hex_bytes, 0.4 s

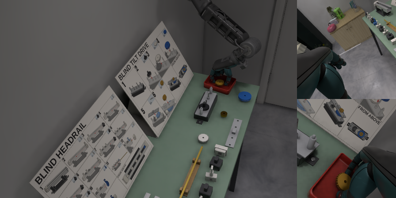R 249 956 1142, 0 100 0, -91 0 41, 25, tips 16 19 124, 16 74 126, 7 45 63, -10 43 56. L 527 681 911, 0 100 0, 25 0 97, 96, tips 15 12 123, 21 -106 124, 4 -106 125, -13 -107 122. Camera 1796, -5 67 74, 100 8 0

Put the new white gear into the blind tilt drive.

8018017E7800800800AB58007DA7FF8048267FF8007EE8868007DE873800800800800800800000800800800800800800800800800800800800
